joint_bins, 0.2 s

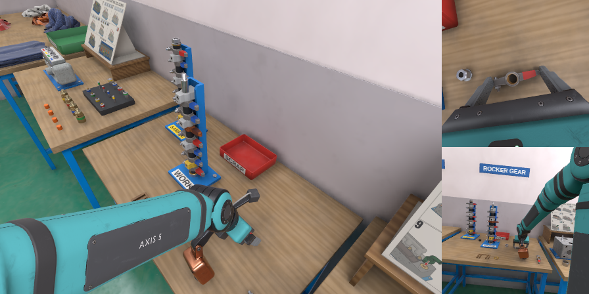R joints -20 1 126 -17 24 -152, 664 190 23, 50 5 -87, 10 -100 0, 98. Base. Camera 406 -83 633, 43 63 -65, 82 -57 0

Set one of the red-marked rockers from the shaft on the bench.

128 129 128 127 127 129 204 128 128 128
